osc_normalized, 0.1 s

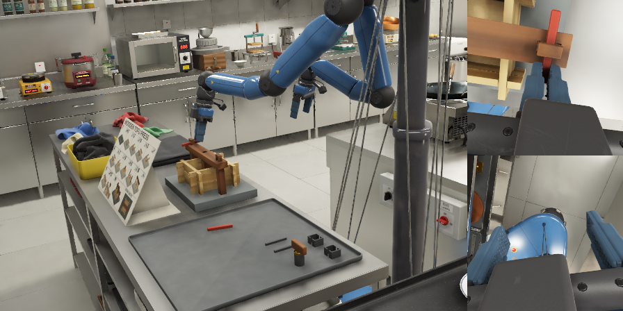R 325 -301 200, 24 -8 -97, -32 -95 0, 94. L 661 12 173, 19 18 -97, 69 -72 0, 9. Base. Camera -110 1787 719, 32 -90 -31, -95 -31 -7

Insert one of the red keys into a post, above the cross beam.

[0.000, 0.000, 0.000, 0.000, 0.000, 0.000, -1.00, -0.005, -0.007, -0.003, 0.013, -0.016, -0.001, 0.99, -0.003, -0.001, -0.001]
